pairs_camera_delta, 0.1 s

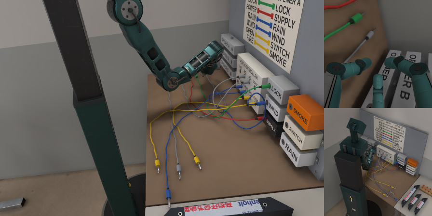R 270 -227 1302, 30 -5 95, 60 -77 -23, 27, tips 0 -22 153, 19 11 152, -19 11 153. Base. Camera 605, -11 -85 -52

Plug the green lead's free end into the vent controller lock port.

position x=-17 y=-2 z=+22 rotation rx=+1.4 ry=-7.9 rz=+4.7 grip=+1 thumb thumb_x=+0 thumb_y=-1 thumb_z=+0 index index_x=+0 index_y=+0 index_z=+1 middle middle_x=+0 middle_y=+0 middle_z=+0 | base forward=+0 left=+0 turn_left=+0.0
